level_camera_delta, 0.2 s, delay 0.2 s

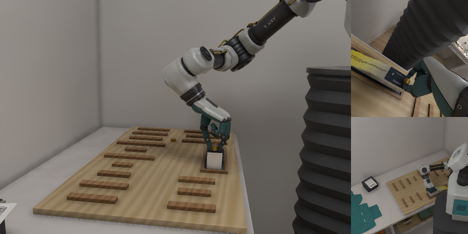R 118 252 875, 2 100 -1, 99 -2 -15, 6, tips 14 32 125, 17 60 126, 6 45 70, -10 42 62, -21 41 56. Base. Camera 341, 0 20 98, 100 -2 0

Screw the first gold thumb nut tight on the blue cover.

R500500500500500500507t499495500i500505500m500500500r500500499l500500500 B500500500
